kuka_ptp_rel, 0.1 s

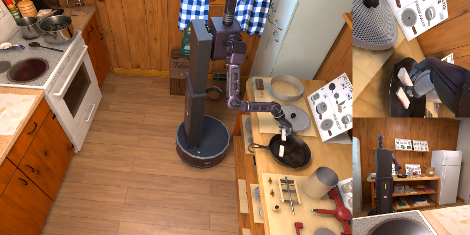R joints -11 33 12 94 1 -55 16, 383 -483 86, -9 -40 -91, 94 -34 6, 21, tips 12 22 104, 18 56 106, 3 55 105, -10 50 102, -24 52 92. Torso joints 803. Base. Camera -433 -1298 1352, 9 63 -77, 99 -13 0

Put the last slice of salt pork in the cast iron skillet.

PTP_REL {A1 2.99, A2 1.56, A3 0.00, A4 -5.80, A5 1.74, A6 2.33, A7 -0.96}
GRIP(5.2)
SET_index({index_x -0.3, index_y -2.6, index_z -0.4})
SET_middle({middle_x 0.0, middle_y -1.2, middle_z 0.2})
SET_little({little_x 0.0, little_y -1.0, little_z 0.0})
